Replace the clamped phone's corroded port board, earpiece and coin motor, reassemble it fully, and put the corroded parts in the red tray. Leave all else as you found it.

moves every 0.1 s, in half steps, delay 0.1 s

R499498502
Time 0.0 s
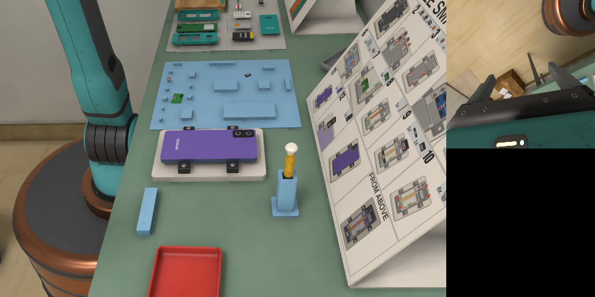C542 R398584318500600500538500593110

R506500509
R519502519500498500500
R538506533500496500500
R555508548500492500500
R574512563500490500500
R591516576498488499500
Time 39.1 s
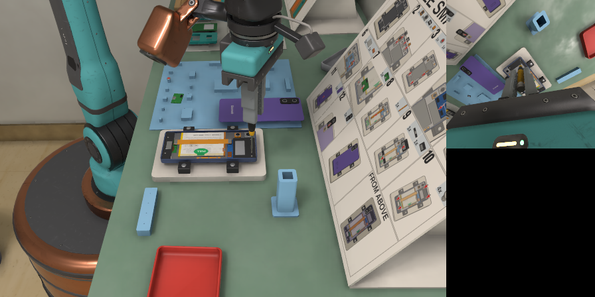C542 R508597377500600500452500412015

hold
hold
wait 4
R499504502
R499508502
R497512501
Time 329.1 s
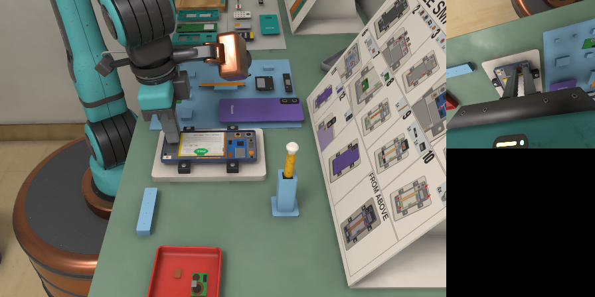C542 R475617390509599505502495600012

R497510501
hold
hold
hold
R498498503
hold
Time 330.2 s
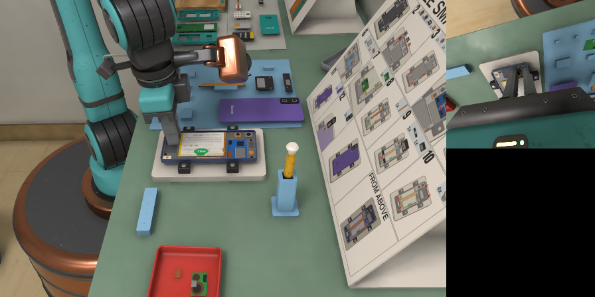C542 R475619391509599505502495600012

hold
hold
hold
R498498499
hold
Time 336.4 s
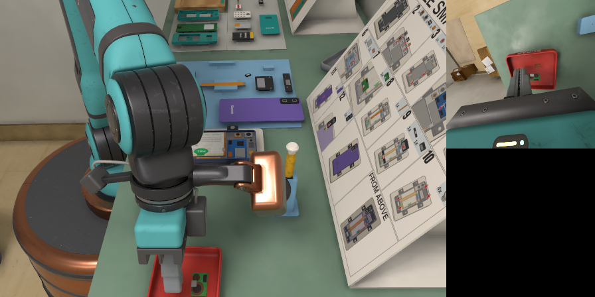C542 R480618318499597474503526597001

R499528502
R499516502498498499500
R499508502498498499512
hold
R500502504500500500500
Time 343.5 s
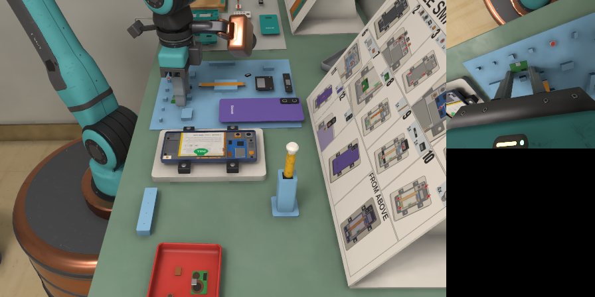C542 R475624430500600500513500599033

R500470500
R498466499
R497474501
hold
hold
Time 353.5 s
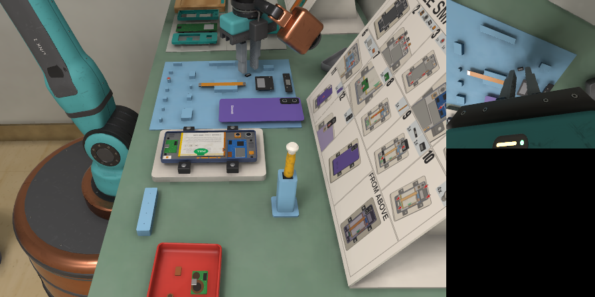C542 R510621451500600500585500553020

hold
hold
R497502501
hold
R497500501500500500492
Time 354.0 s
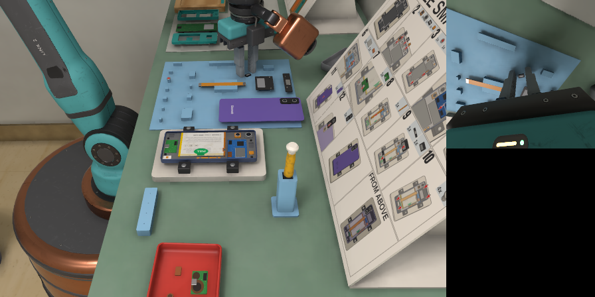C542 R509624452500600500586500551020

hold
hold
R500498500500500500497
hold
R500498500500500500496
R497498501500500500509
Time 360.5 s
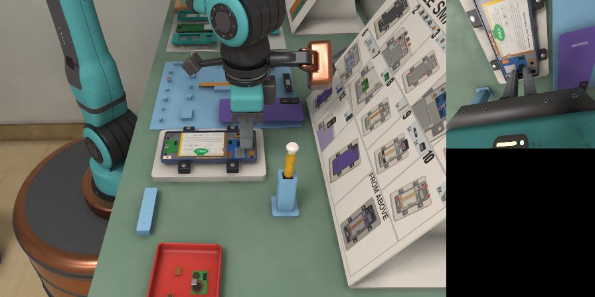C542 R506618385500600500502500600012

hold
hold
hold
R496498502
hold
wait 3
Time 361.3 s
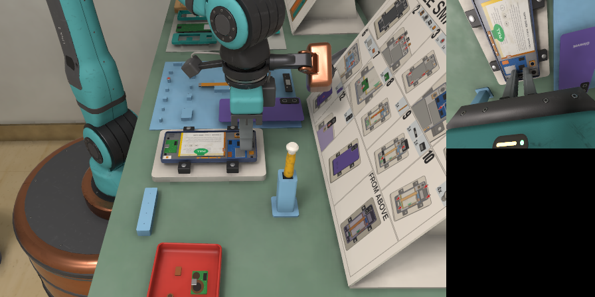C542 R506618385500600500502500600012

R499498502
R501498503
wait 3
R499498502500500500510
R499498502500500500504
hold
hold
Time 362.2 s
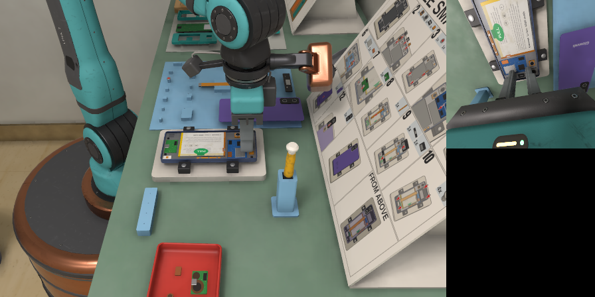C542 R506618385500600500502500600020

hold
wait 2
R497494501
R498492499498500499500
R499490490496500500500
R503492481493500500500
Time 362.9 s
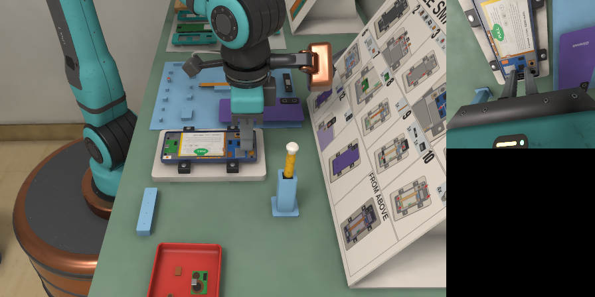C542 R506618385500600500502500600016

R503496481493500500500
hold
R499502494
R498506499
R499508502
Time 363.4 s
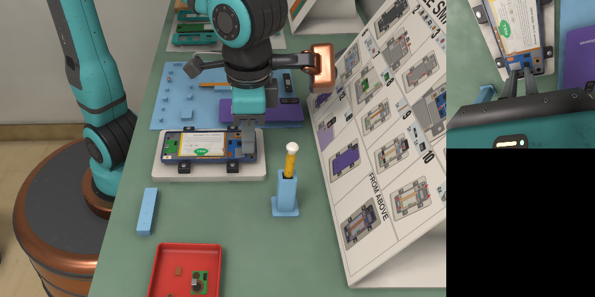C542 R506617383500600497502503600016

hold
hold
hold
R499498502
R498484503
R495470508
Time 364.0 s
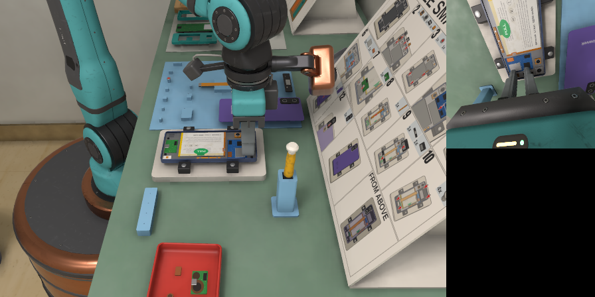C542 R506618383500600497502503600016

R482462529
R466466554
R446476586
R432488608502500501500
R424494625
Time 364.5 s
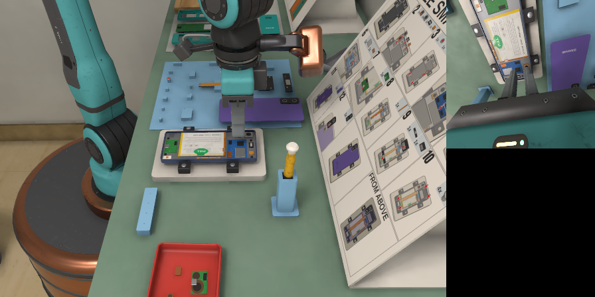C542 R501613391500600497502503600016

R419498629503500499500
R420498631503500499500
R417498632
R416498634504500500500
R416500634
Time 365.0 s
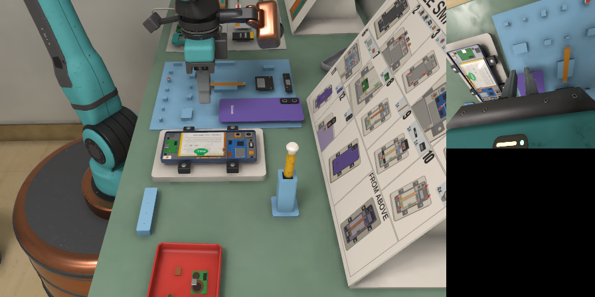C542 R486613415500600497502503600016

R417500632
R420500627
R429502613503500499500
R439510597
R459522566
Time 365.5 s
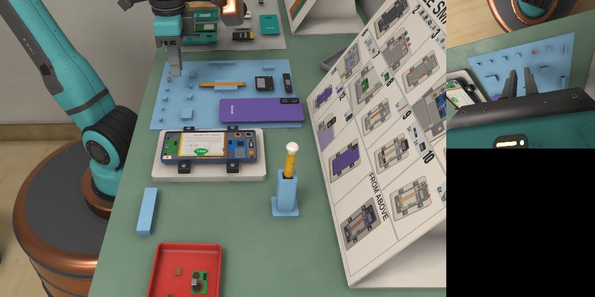C542 R471613440500600498502502600016

R476532539
R491526518
hold
R501506503
hold
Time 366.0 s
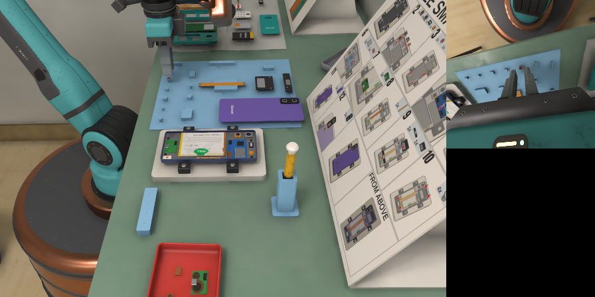C542 R467617446500600499502501600016

hold
hold
hold
R501498498
hold
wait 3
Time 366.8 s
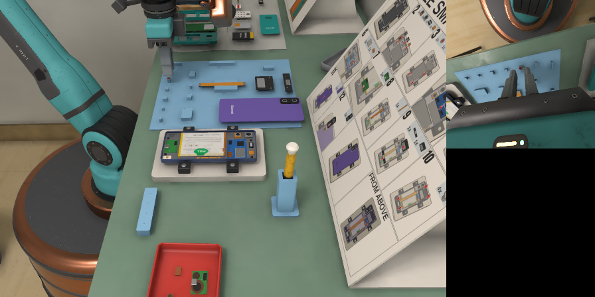C542 R467618446500600499502501600016

hold
hold
R503500499
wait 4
R500512500502500501500
R502522501
R502526501
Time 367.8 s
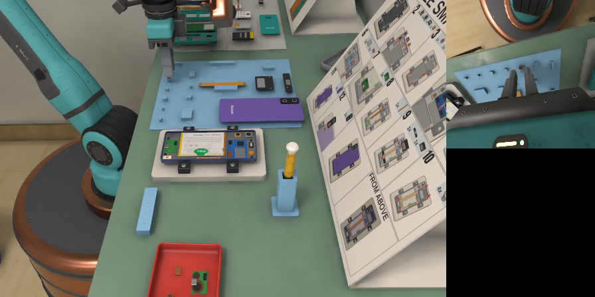C542 R467618446500600500502500600016

R502522501
R500514500
hold
hold
hold
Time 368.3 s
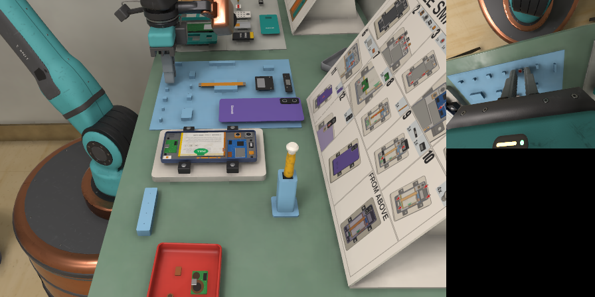C542 R468622446500600500502500600016

R500498500500500500493
hold
hold
R500500500500500500497
hold
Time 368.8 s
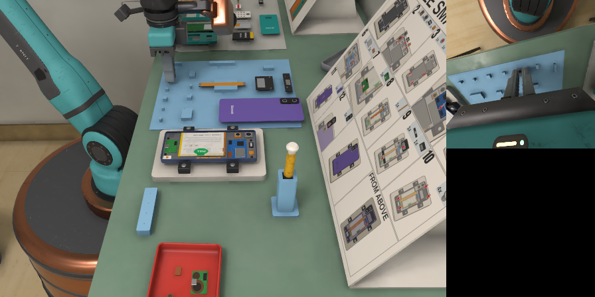C542 R468622446500600500502500600008

hold
hold
R501498498
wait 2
R500494500
R500490500
R500484500
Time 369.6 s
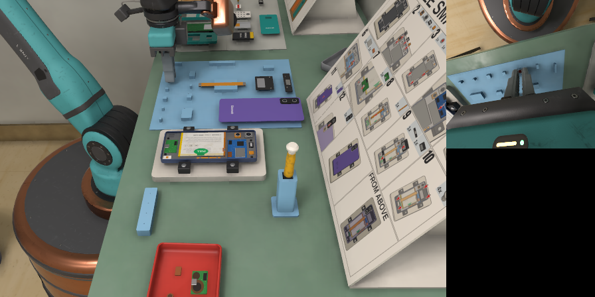C542 R468622446500600500502500600008

R500480500
hold
R500490500
hold
hold
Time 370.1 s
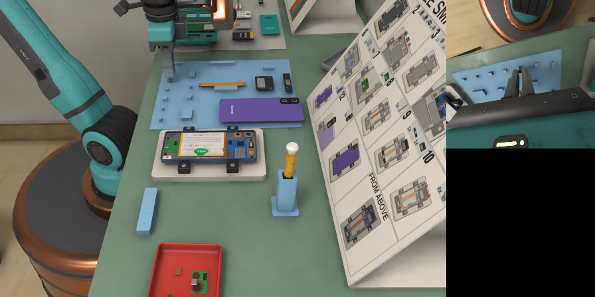C542 R468619446500600500502500600008

hold
R500486500
R500472496
R502464478503500499500
R507464455
R511474426506500499500
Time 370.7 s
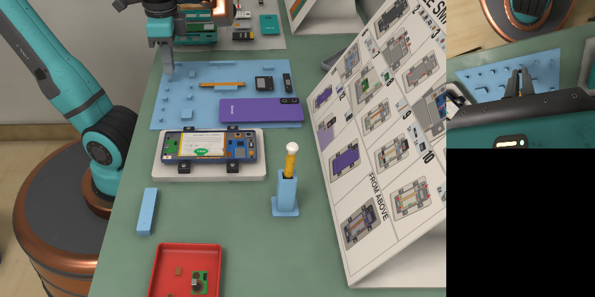C542 R468616446500600500502500600008

R513486404506500501500
R514494384507500500500
R515498370507500500500
R515500363507500500500
R514500360506500501500
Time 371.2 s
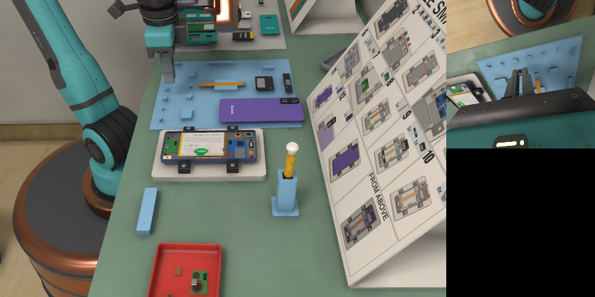C542 R470613428501600505502495600008

R515500363506500501500
R514500369506500501500
R512502383506500501500
R511506400506500501500
R508514427
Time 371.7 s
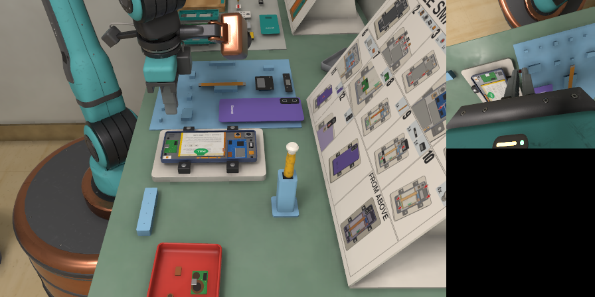C542 R473613403501599511502489599008

R503520454
R500518477
R498512492
hold
hold
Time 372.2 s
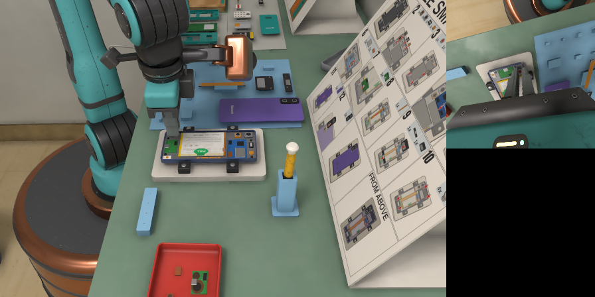C542 R474616393500599513502487599008

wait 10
R496496502
hold
hold
R499498502
hold
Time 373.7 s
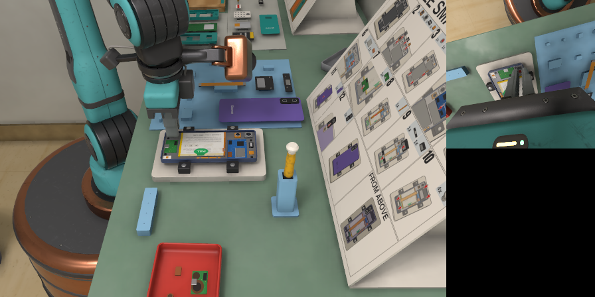C542 R474616393500599512502488599008

hold
R499504502
R499508502
R499510502
R497508501
hold
R497502501
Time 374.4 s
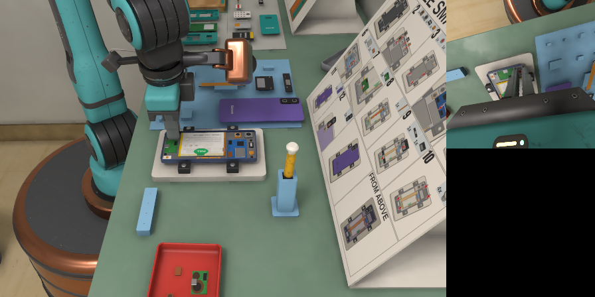C542 R474618394500599512502488599008

hold
hold
hold
hold
hold
R500500500
hold
hold
R499500502
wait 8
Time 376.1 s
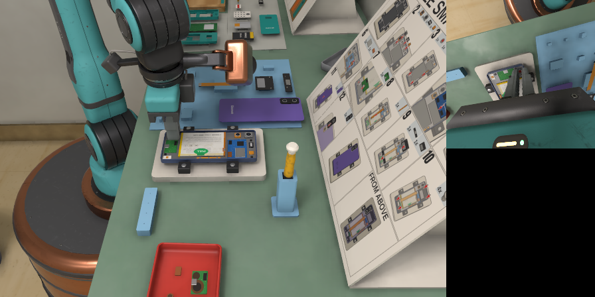C542 R474618393500599512502488599008

hold
R499500502500500500505
hold
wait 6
R498496503
R497494505498500499500
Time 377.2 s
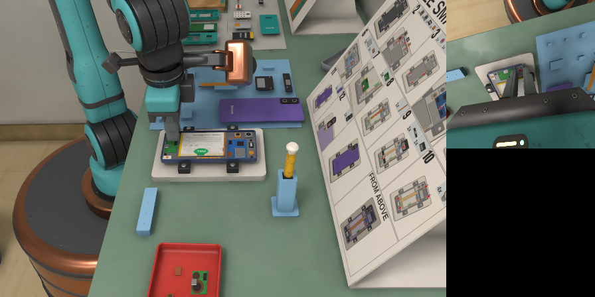C542 R474618393500599512502488599013

R496494514488500500500
R493494522479500499500
R496496521479500499500
R496498514
R499502506
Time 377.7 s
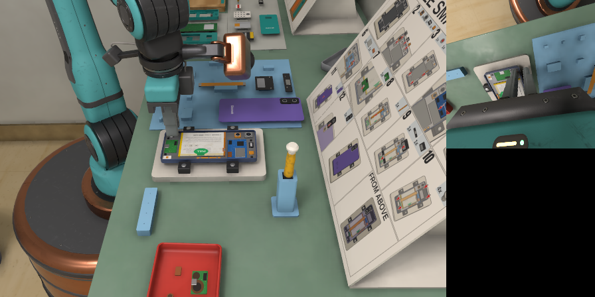C542 R474617396500600504502496600013

R499508502497500501500
R499508502
hold
hold
R499488502
R499474506
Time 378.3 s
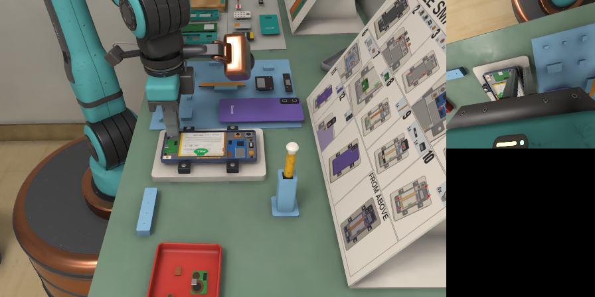C542 R474618396500600502503498600013

R503464525
R510464551500500500507
R516474583
R524484609498500499500
R527492626
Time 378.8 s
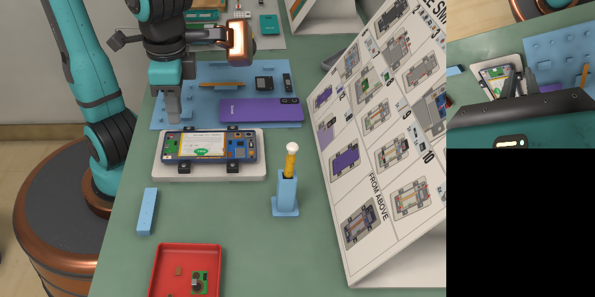C542 R475614402500600502503498600020

R530496637
R529498638
R528500633501498498500
R525506617
R521516598501500498500
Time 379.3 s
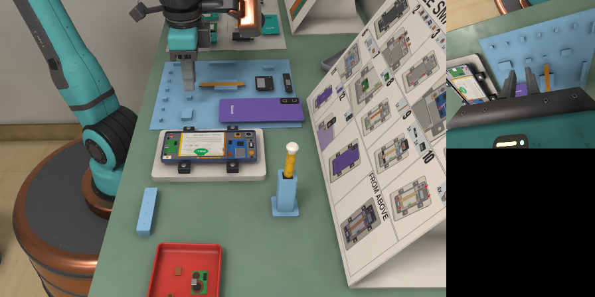C542 R481613427500600500502500600020

R515526566
R507534538
R504528517
hold
R501506503
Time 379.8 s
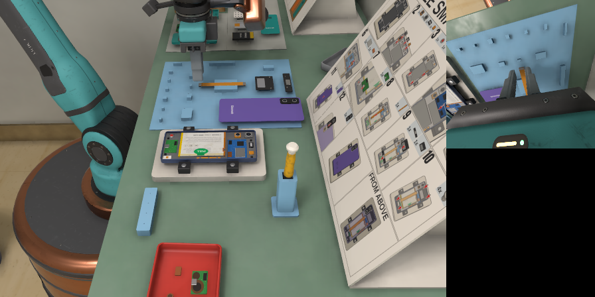C542 R483617440500600500502500600020

hold
hold
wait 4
R498510499500498500500
R497520501
R497524501
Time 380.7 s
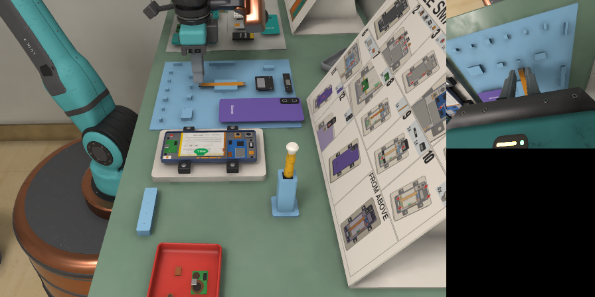C542 R484618440500600500502500600020

R500522500
hold
R500506500
hold
R499500502500500500490
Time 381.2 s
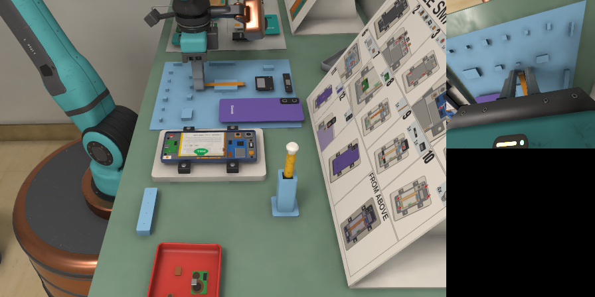C542 R484622440500600500502500600020

hold
hold
R500498500500500500497
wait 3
R498494499
R498488499
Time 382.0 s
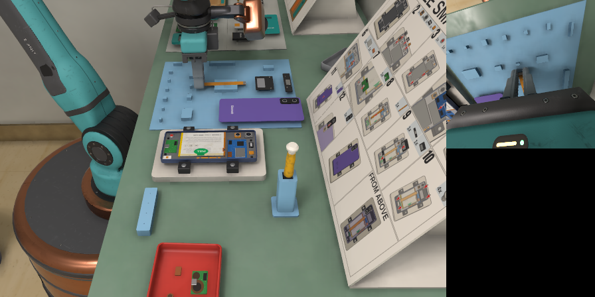C542 R484622440500600500502500600011

R498480499
R499474502
R499476502
hold
hold
